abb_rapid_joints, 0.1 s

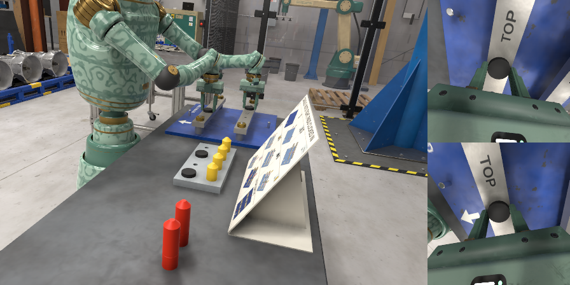R joints 58 -4 -70 83 91 -128 30, 417 74 88, 0 0 -100, 100 0 0, 42. L joints 58 20 -41 68 85 -123 -21, 585 215 87, 1 0 -100, -100 0 -1, 42. Torso joints 289. Base. Camera 706 -1247 464, -17 91 -37, 97 22 9
T_ROB_R: MoveAbsJ [58.3,-3.6,-69.7,83.2,91.2,-128.5,30.1], vmax, fine, tool0;
T_ROB_R: g_MoveTo 42.1;
T_ROB_L: MoveAbsJ [58.3,19.6,-40.5,68.2,84.7,-123.3,-20.5], vmax, fine, tool0;
T_ROB_L: g_MoveTo 42.4;
Set_torso [288.6];
Set_base [0.0,0.0,0.0];

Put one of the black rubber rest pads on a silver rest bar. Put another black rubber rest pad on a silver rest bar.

T_ROB_R: MoveAbsJ [57.2,-4.0,-69.7,81.5,88.8,-126.6,27.8], vmax, fine, tool0;
T_ROB_R: g_MoveTo 30.5;
T_ROB_L: MoveAbsJ [58.0,19.1,-40.6,66.3,83.1,-121.3,-22.5], vmax, fine, tool0;
T_ROB_L: g_MoveTo 30.5;
Set_torso [287.4];
